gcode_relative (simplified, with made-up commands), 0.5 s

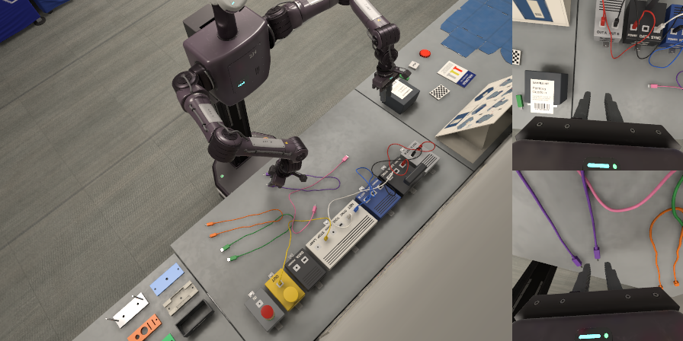R 404 -150 60, -35 -22 -91, 55 -84 0, 26. L 515 412 213, 25 0 -97, 0 -100 0, 26. Base. Camera 946 -539 1438, -40 24 -88, 67 74 -10

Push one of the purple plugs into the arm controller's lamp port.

T1 G91 G1 X-0.8 Y-0.1 Z-9.1
